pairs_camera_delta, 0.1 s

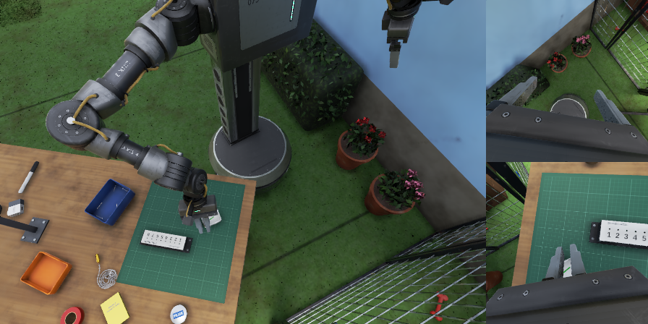R -127 218 816, 10 81 57, -99 16 -5, 13. L 451 -333 716, 44 34 83, -37 91 -18, 110. Base. Camera 883, -3 -45 -89

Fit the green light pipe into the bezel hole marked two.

R: position x=+2 y=-6 z=-6 rotation rx=-0.3 ry=-5.0 rz=-2.1 | base forward=+0 left=+0 turn_left=+0.0
